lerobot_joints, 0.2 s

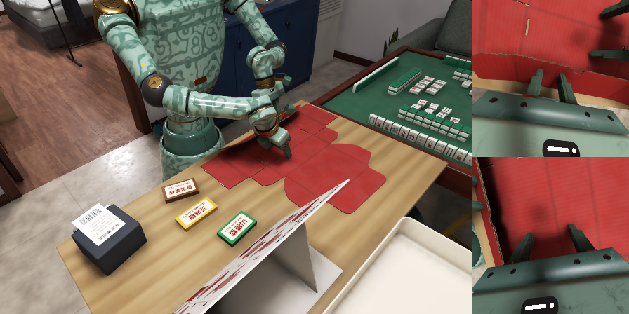R joints 70 12 -72 57 103 -79 -30, 581 -23 798, 1 43 -90, 100 -1 0, 69. L joints 44 17 -55 107 67 -125 101, 475 71 824, 34 -1 -94, -2 -100 1, 30. Torso joints 297. Base. Camera 1079 -636 1442, -58 49 -65, 68 73 -5
{"right_j1.pos": 69.7, "right_j2.pos": 12.4, "right_j3.pos": -71.8, "right_j4.pos": 57.0, "right_j5.pos": 102.7, "right_j6.pos": -79.1, "right_j7.pos": -30.5, "right_grip.pos": 63, "left_j1.pos": 43.9, "left_j2.pos": 17.3, "left_j3.pos": -54.8, "left_j4.pos": 107.4, "left_j5.pos": 67.1, "left_j6.pos": -125.3, "left_j7.pos": 101.2, "left_grip.pos": 27, "t1.pos": 297.0, "forward.pos": 0.0, "left.pos": 0.0, "turn_left.pos": 0.0}

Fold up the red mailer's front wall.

{"right_j1.pos": 69.3, "right_j2.pos": 12.0, "right_j3.pos": -72.0, "right_j4.pos": 56.0, "right_j5.pos": 102.2, "right_j6.pos": -78.5, "right_j7.pos": -31.2, "right_grip.pos": 64, "left_j1.pos": 44.0, "left_j2.pos": 17.2, "left_j3.pos": -55.1, "left_j4.pos": 104.5, "left_j5.pos": 64.5, "left_j6.pos": -121.3, "left_j7.pos": 98.3, "left_grip.pos": 27, "t1.pos": 296.1, "forward.pos": 0.2, "left.pos": 0.0, "turn_left.pos": 0.0}
